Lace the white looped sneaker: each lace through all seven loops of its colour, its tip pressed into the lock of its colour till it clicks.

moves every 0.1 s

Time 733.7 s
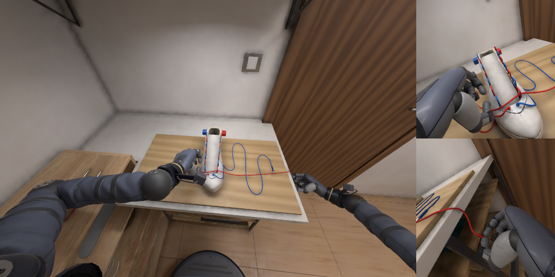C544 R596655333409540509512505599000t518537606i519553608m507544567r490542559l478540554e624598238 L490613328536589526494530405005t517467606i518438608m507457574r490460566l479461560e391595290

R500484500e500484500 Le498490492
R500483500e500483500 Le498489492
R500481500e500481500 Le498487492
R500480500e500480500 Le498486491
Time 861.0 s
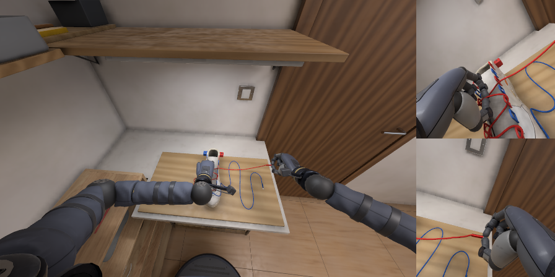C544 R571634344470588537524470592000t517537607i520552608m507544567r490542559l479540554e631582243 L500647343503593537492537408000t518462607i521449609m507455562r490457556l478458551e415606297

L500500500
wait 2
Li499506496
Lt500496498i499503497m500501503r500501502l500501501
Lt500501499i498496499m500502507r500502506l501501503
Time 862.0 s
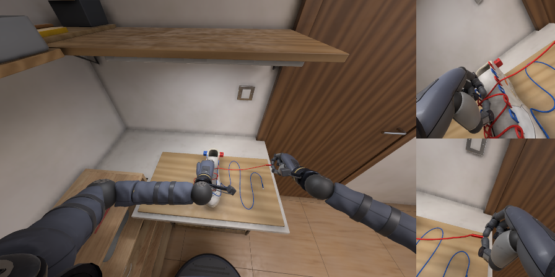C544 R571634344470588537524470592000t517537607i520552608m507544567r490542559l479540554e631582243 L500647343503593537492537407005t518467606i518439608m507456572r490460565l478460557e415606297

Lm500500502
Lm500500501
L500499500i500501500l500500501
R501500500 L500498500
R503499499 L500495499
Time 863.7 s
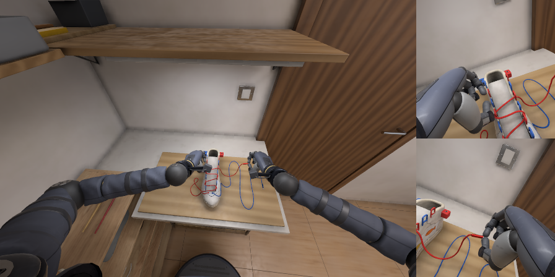C544 R544636349472588538510463593000t517537607i520552608m507544567r490542559l479540554e618599257 L494637348541589519499522402005t518468606i518439608m507456575r490460566l478461559e396598292

R457502507503495495500e473520523 L489498509492502484500
R460503506503496496500e473518521 L489501508493501484500
R462503505502497498500 L490504507493501485500
R465503503 L491507507493502486500
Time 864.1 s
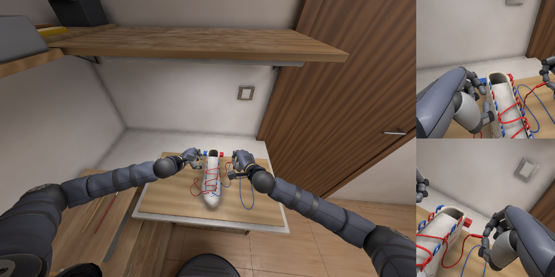C544 R526637352475588540502460591000t517537607i520552608m507544567r490542559l479540554e607607266 L490637351561579509501510401005t518468606i518439608m507456575r490460566l478461559e388594287

R468503502 L491508507494502486500
R471503503 L491509507494501486500
R471502503 L492508507494501486500
R472500504e477506513 L493507506495501489500
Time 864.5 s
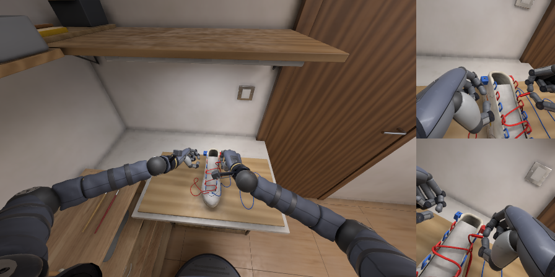C544 R513638353474588540502460591000t517537607i520552608m507544567r490542559l479540554e595613271 L487640354576565501500501400005t518468606i518439608m507456575r490460566l478461559e385593284

R474500504e478504513 L494505504496501492500
R475500504e478505512 L497503502498500495500
R475501504 L499501501499500498500
R475499504
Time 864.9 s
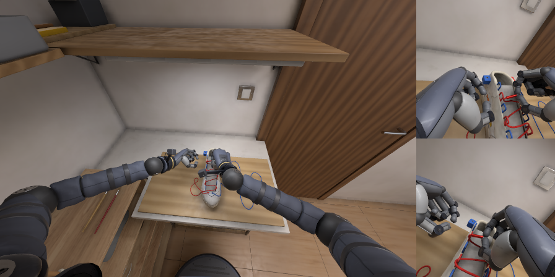C544 R502639355474588540502460591000t517537607i520552608m507544567r490542559l479540554e586615276 L486641355581559498499497400005t518468606i518439608m507456575r490460566l478461559e385592285

R477500503
R483500502
R489500501
R495500501
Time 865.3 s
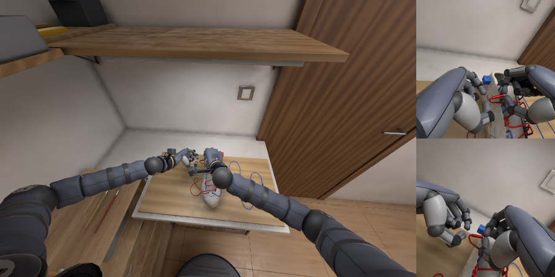C544 R494639356475588540502460591000t517537607i520552608m507544567r490542559l479540554e579616278 L486641355581559498499497400005t518468606i518439608m507456575r490460566l478461559e385591285

hold
hold
hold
hold
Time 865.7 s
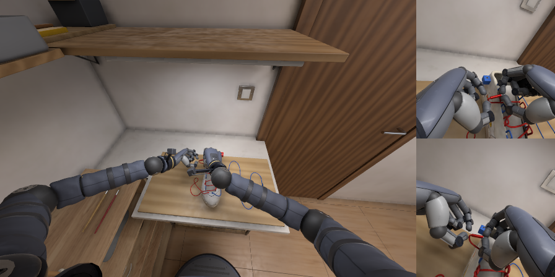C544 R494639356474588540502459591000t517537607i520552608m507544567r490542559l479540554e578617278 L485641355581559498499497400005t518468606i518439608m507456575r490460566l478461559e385591285

L502500500
L504500500500499500500
L507500500499498500500
L509500500
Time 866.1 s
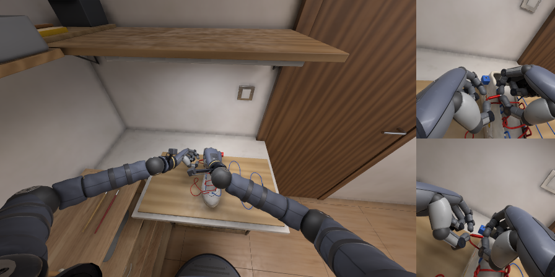C544 R494639356474588540502460591000t517537607i520552608m507544567r490542559l479540554e578617278 L487641355581559498500496400005t518468606i518439608m507456575r490460566l478461559e386593285

L508501500500499500500
L505500501500499500500
L503500500
hold
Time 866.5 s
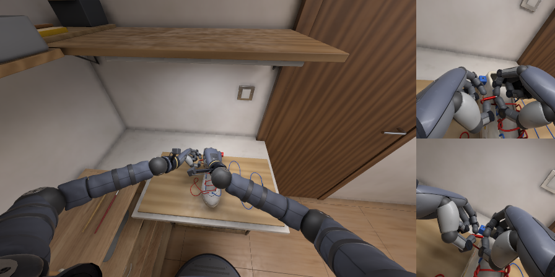C544 R494639356474588540502460591000t517537607i520552608m507544567r490542559l479540554e578617278 L490641355581559499502496400005t518468606i518439608m507456575r490460566l478461559e387595285

hold
hold
Lt500495500i500505500
hold
Li501505500
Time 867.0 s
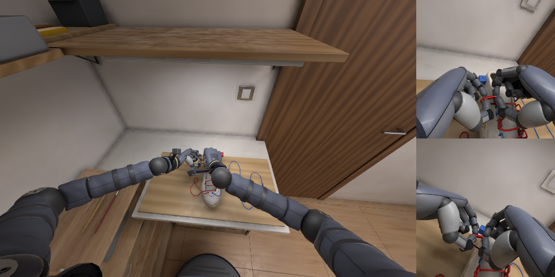C544 R494639356474588540502460591000t517537607i520552608m507544567r490542559l479540554e578617278 L490641355581559499502496400000t518464606i518443608m507456575r490460566l478461559e387595285

Li501505500
Lt500504500i501505500
Lt500503499i500501499
Lt500499498i500501498m500500498r500499499l501499499
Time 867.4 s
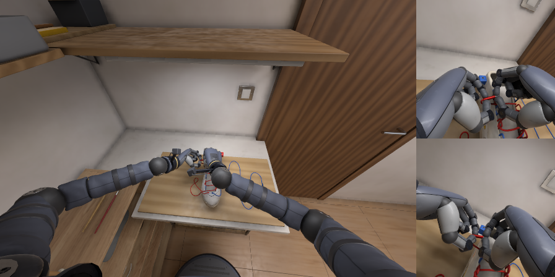C544 R494639356474588540502460591000t517537607i520552608m507544567r490542559l479540554e578617278 L490641355581559499502496400000t518466606i519446608m507456575r490460566l478461559e387595285

Rt501503498 Li500501498m500500497r500500497l501499497
Li500502499
Lt500498500m500500497r500500497
Li500503499m500500497r500500497l500500498
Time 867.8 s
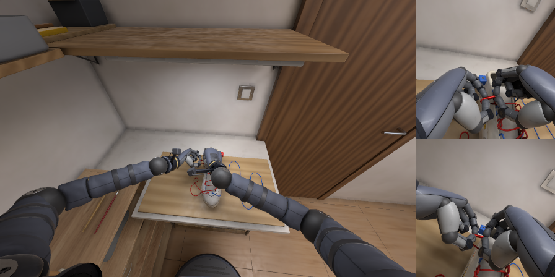C544 R494639356474588540502460591000t517537606i520552608m507544567r490542559l479540554e578617278 L490641355581559499502496400000t518464605i519446607m507456571r490460562l479460556e387595285

Lm500500497l500500498
Lt500498499m500500497r500499498
Rt501502499i500499499 Lt500497499m500500497l500499498
Rt500501500i500500501 Lr500499499
Rt500498500i500502500 Lr500499499
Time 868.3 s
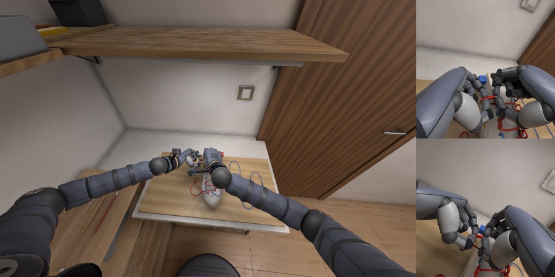C544 R494639356474588540502460591000t517537606i519552608m507544567r490542559l479540554e578617278 L490641355581559499502496400000t517464606i519447607m507456567r490459560l478459554e387595285

Rt500497500i500503500
Rt500495501i500504499
Rt500494501i499508500m500500502r500500502l500500501
Rt500497500m500499504r500498503l500500502
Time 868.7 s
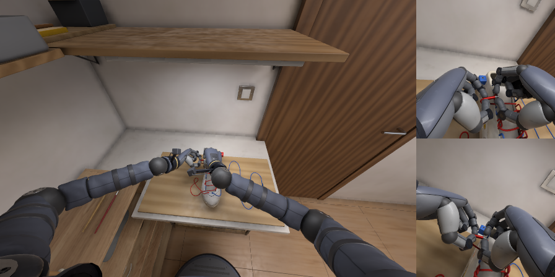C544 R494639356474588540502459591003t517532607i519557608m507544567r490542560l479540554e578617278 L490641355581559499502496400000t517464606i519447607m507456567r490459559l478459553e387595285

Rt500500499m500499505r500498503
Rm500500505r500498503l500500502
Ri499500500r500500502
R501499500r500500502l500500502
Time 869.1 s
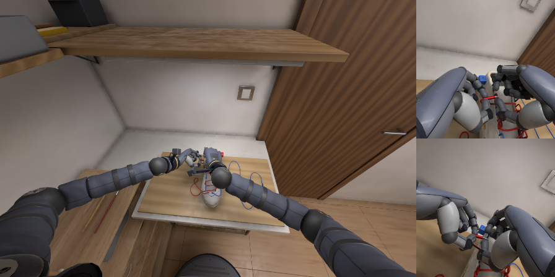C544 R494639356474588540502460591005t517532606i518562608m507544573r490539563l478540556e578617278 L490641355581559499502496400000t517464606i519447607m507456567r490459559l478459553e387595285

R502498500r500500502
R505496500m499500501r500500502l500500502 L500501500
R508495499 L500502500
R511496500500500499500 L500505500
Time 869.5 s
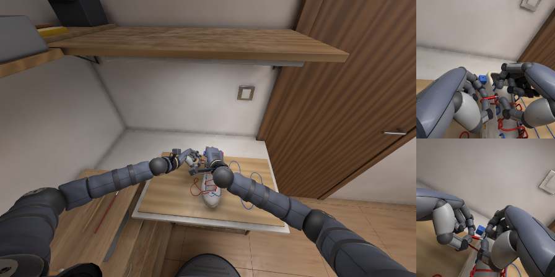C544 R496637356474588540502459591005t517532606i518562608m506544574r490540565l478540558e580616278 L490641355581559499502496400000t517464606i519447607m507456567r490459559l478459553e388596285

R512500503500501499500l501499501e509495501 L500509500501501499500
R510504505500501499500 L499512500501502499500
R506509504500501499500 L499513500501503499500
R504512503 L500510502
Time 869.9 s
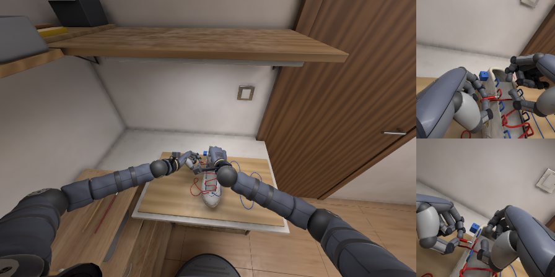C544 R500639357476589540502459591005t517532606i518562608m506544574r490540566l479539559e583615278 L489646355582558497499497400000t517464606i519447607m507456567r490459559l478459553e388597285

R501513501 L502506505500501499500
R500510500 L503502506
R500506500 L503500505
L502500503
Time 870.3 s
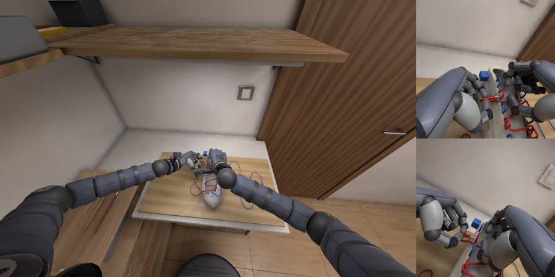C544 R500643358477589540502459591005t517532606i518562608m506544574r490540566l479539559e582616277 L490648357582557497498497400000t517464606i519447607m507456567r490459559l478459553e390596287

R500501500
hold
hold
hold
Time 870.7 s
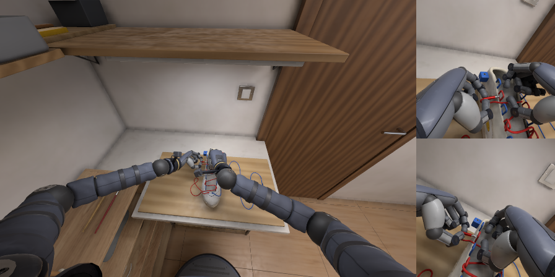C544 R500643358477589540502459591005t517532606i518562608m506544574r490540566l479539559e582616277 L491648357582557497498497400000t517464606i519447607m507456567r490459559l478459553e390596287

L501499500500499498500
L502499499499497497500
R499500500 L504498499499497497500
L507497499499498498500
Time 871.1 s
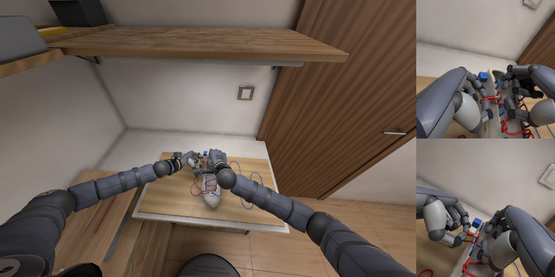C544 R500643358477589540502459591005t517532606i518562608m506544574r490540566l479539559e582616277 L492647357584554499501496400000t517464606i519447607m507456567r490459559l478459553e391599285

R498500500 L508496499
L509497499
L507497500
R500500499 L506498499
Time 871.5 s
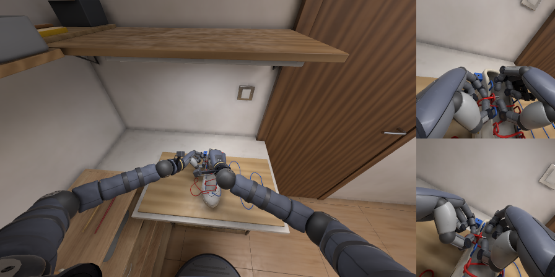C544 R499644358477589540502459591005t517532606i518562608m506544574r490540566l479539559e581616277 L495646357584554499501496400000t517464606i519447607m507456567r490459559l478459553e393601285

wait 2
R500500500
hold
Rt500504500i500495500
Rt500505500i501495500
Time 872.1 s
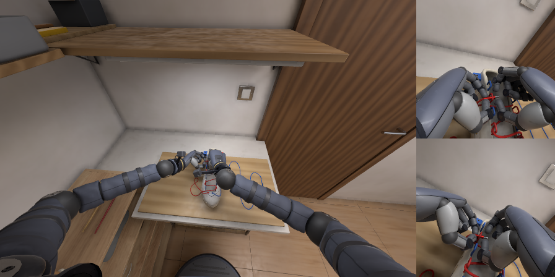C544 R499644358477589540502459591002t517534606i518560608m506544574r490540566l479539559e581617277 L496646357584554499501496400000t517464606i519447607m507456567r490459559l478459553e393602285

Ri501494499
Ri501494499
hold
Rt500501500i500495500
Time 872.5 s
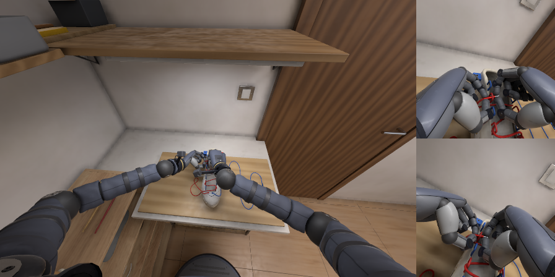C544 R499644358477589540502459591000t517537606i519554608m506544574r490540566l479539559e581617277 L495646357584554499501496400000t517464606i519447607m507456567r490459559l478459553e393602285

Rt500497500i500495499
Rt500500499i500498499
Rt501502498i501497498m500500498r500501498l500500498
Rm500500497r500500497
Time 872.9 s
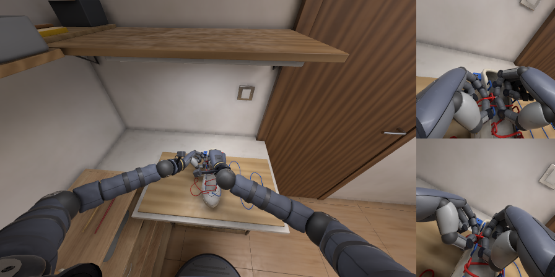C544 R499644358477589540502459591000t518536606i519552607m506544573r490540565l479539559e581617277 L495646357584554499501496400000t517464606i519447607m507456567r490459559l478459553e393602285

Rt500503499l500500497
Ri500498499m500500497r500500497
Rm500500497r500501498l500501498
hold
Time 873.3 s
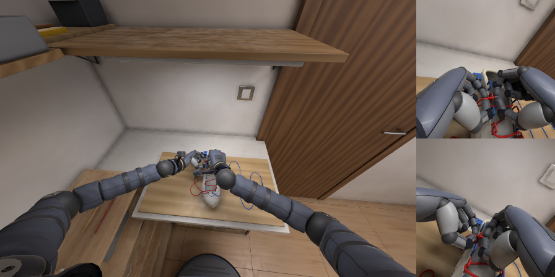C544 R499644358477589540502459591000t517536606i519552608m506544569r490540562l478540556e581617277 L495646357584554499501496400000t517464606i519447607m507456567r490459559l478459553e393602285

Rr500501499 Lt501499500i500500499m500500502r500500501l501500501
Lt500502500i499495500m499499504r500502503l501501504
Lt500503501i499492501m499500505r500503504l500501504
Lt500503501i499493501m500500503r500502504l500500503
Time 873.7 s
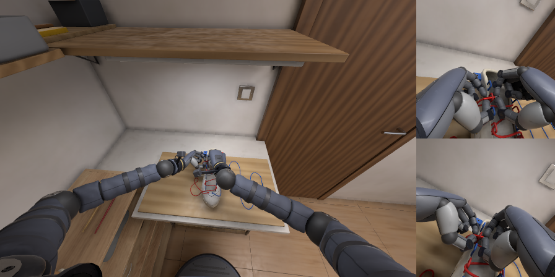C544 R499644358477589540502459591000t517537606i519552608m506544569r490541561l478540555e581617277 L495646357584554499501496400002t517466606i518441608m506456571r490461563l479460557e393602285

Lm500500502r500500502l500500502
Lm500500502r500499502l500500502
L500498500i500499500
R501500500 L499496500m500500502
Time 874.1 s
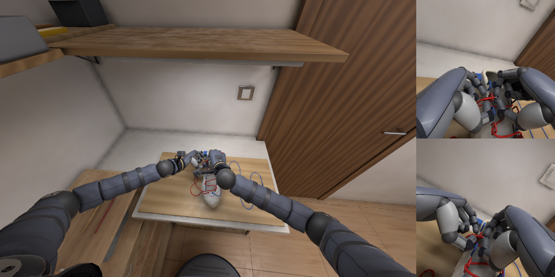C544 R499644358477589540502459591000t517537606i519552608m506544569r490541561l478540555e581617277 L495645357584554499501496400005t517467607i518438608m506456573r490460565l478460559e393601285

R504498500497501500500 L497493500r500499501l500501501e495493502
R508497499494502501500 L496489500501500500500m500500501e494490503
R511496499492503501500m500500499r500500499l501500499 L497485501502500503500e494491502
R512496499492503501500 L500483501504500506500e497494503
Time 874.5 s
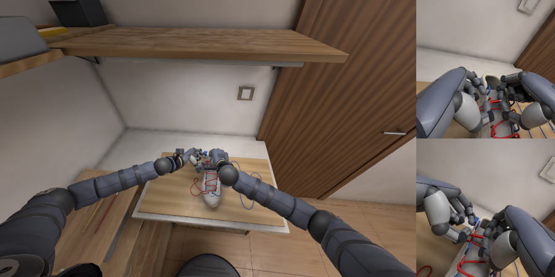C544 R503643357477592533506468594000t517537606i519552608m506544568r490541561l479540555e583615277 L494640357583556500502498400005t517467607i518438608m506456574r490460566l478461560e391598286

R513494499493503501500 L504480503508500510500
R513492499494502501500r500501499 L507478503510501514500
R511491501495501504500 L509480503510501516500
R508490503496500509500t501503499m500500499 L508484503510500515500
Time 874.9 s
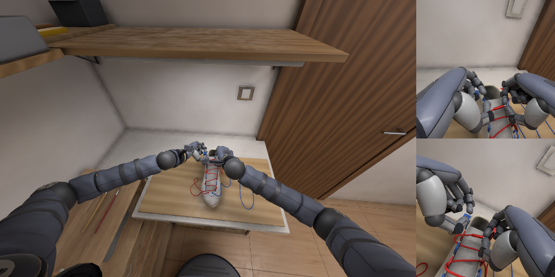C544 R508639357473593526510476597000t517537606i519552608m506544568r490542560l479540554e586613278 L496632359570571509500512401005t517467607i518438608m506456574r490460566l478461560e392596290

R505490504496500514500i501497499 L507491502510500514500
R504490505496500517500l500500499e514496495 L507495501509500513500
R504493505495500518500 L506498502509500513500
R503496505495499519500 L507498502509500513500
